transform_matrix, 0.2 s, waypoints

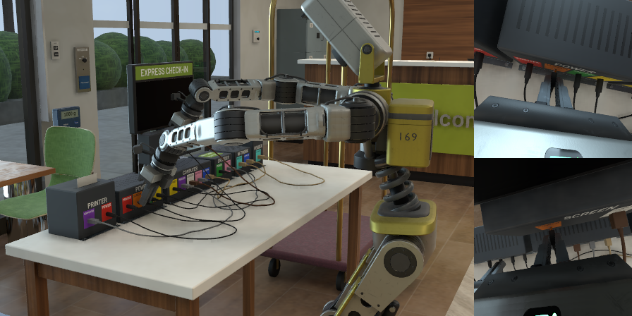R 671 -81 178, 49 -9 -87, -17 -98 0, 11. L 662 149 54, 49 -9 -87, -18 -98 0, 11. Base. Camera -148 1686 523, 32 -93 -20, -95 -32 0
right matrix: 0.853 -0.174 0.492 0.671 -0.151 -0.985 -0.085 -0.081 0.500 -0.002 -0.866 0.178; gripper: 0.011
left matrix: 0.855 -0.177 0.488 0.662 -0.155 -0.984 -0.087 0.149 0.496 -0.001 -0.869 0.054; gripper: 0.011
base: 0.000 0.000 0.000

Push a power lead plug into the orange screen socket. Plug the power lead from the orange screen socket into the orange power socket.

right matrix: 0.850 -0.174 0.497 0.675 -0.151 -0.985 -0.085 -0.082 0.504 -0.003 -0.864 0.178; gripper: 0.000
left matrix: 0.850 -0.177 0.497 0.667 -0.151 -0.984 -0.093 0.148 0.505 0.004 -0.863 0.053; gripper: 0.000
